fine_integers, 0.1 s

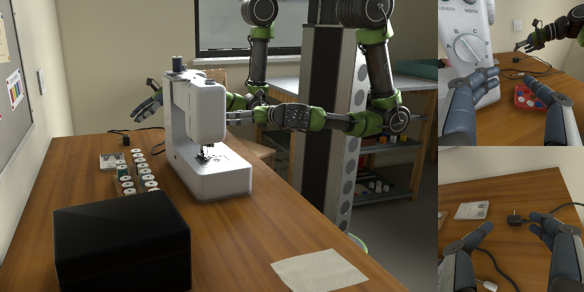R 568 -315 95, 82 -12 -56, -22 -97 -12, 60, tips 0 -39 146, 12 38 147, -12 38 146. L 375 -51 123, 73 -68 -9, -69 -72 -9, 39, tips 0 29 145, 12 -28 146, -12 -28 146. Base. Camera 1103 855 433, -57 -75 -34, -79 61 0
56847,-31502,9549,-27493,3932,-14670,6047,0,-3938,14569,1152,3811,14655,-1152,3826,14639,37474,-5121,12259,18593,-8303,17645,3928,0,2873,14539,1152,-2751,14629,-1152,-2779,14635,0,0,0

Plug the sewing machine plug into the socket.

57243,-31007,9301,-29025,5288,-14744,6089,0,-3962,14571,1151,3867,14656,-1151,3873,14635,37467,-5145,12241,18590,-8310,17644,3920,0,2824,14540,1152,-2731,14631,-1152,-2732,14636,-3,25,1
